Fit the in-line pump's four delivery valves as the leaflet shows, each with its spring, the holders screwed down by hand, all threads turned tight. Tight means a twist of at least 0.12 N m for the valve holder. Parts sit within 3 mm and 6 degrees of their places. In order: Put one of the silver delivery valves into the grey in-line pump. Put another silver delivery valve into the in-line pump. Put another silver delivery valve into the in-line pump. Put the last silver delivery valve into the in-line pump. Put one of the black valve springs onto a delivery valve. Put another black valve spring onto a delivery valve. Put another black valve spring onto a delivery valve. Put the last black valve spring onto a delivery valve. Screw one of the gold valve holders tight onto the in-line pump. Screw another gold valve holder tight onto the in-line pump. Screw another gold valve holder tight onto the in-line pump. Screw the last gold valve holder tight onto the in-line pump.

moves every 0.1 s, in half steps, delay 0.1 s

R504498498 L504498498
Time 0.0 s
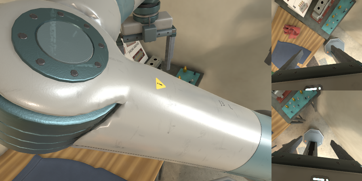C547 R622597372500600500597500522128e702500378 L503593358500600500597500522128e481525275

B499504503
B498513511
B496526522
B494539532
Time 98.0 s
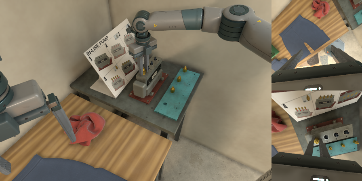C547 R501649423500600500581500559021e583575398 L442593292500600500587500550128e446525206

hold
R503498498500508500500e494494495
R503498498500546500500
R503498498500590500500
R503498498500624500500
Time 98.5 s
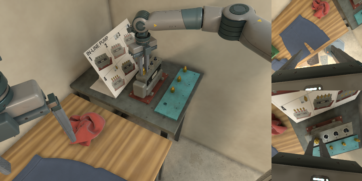C547 R501649423500600500591500542021e583574398 L442593292500600500587500550128e446525206

R503498498500640500500
R503498498500648500500
R503498498500650500500
R503498498500650500500
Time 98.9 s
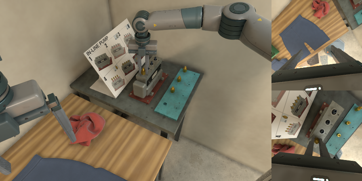C547 R501649423500600500597500475021e582573397 L442593292500600500587500550128e446525206

R503498498500650500500
R503498498501652502500e489490496
R503498498500652500500
R503498498500652500500
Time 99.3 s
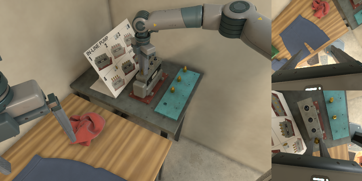C547 R501650423500600500538500408021e582571397 L442593292500600500587500550128e446525206

R503498498500650500500
R503498498500650500500
R503498498500650500500e491486492
R503498498500652500500
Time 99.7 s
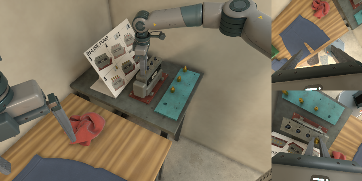C547 R501650423500600500458500409021e582569396 L442593292500600500587500550128e446525206

R503498498500652500500
R503498498500652500500
R503498498500650500500
R503498498500650500500
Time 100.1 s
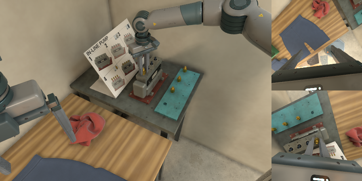C547 R501650423500600500405500470021e581566395 L442593292500600500587500550128e446525206

R503498498500650500500
R503498498500650500500
R503498498500648500500e483484488
R503498498500632500500
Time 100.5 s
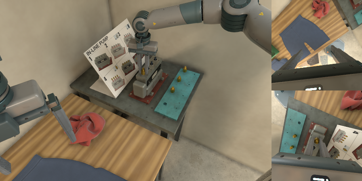C547 R501650423500600500413500549021e580563394 L442593292500600500587500550128e446525206

R503498498500612500500
R503498498500588500500
R503498498500568500500
R503498498500544500500
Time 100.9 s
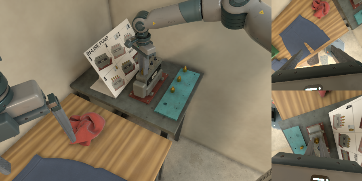C547 R501650423500600500450500587021e579561393 L442593292500600500587500550128e446525206

hold
R504498499500514500500
hold
R504498499
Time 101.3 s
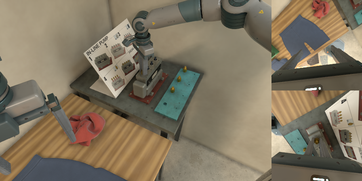C547 R501650423500600500458500591022e579560393 L442593292500600500587500550128e446525206

hold
R504498499500504500511
hold
hold
hold
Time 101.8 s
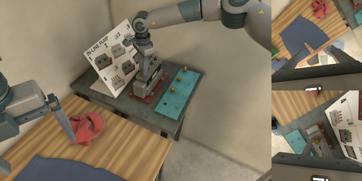C547 R501650423500600500459500591033e579560393 L442593292500600500587500550128e446525206

R502494499500496500500
R502480499500472500500
R503460498500442500500
R504438499500406500500
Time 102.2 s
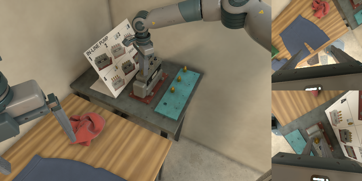C547 R501648423500600500453500588033e579560393 L442593292500600500587500550128e446525206

R509424498500378500500
R520426497500360500500
R538442497500350500500
R558472497500348500500
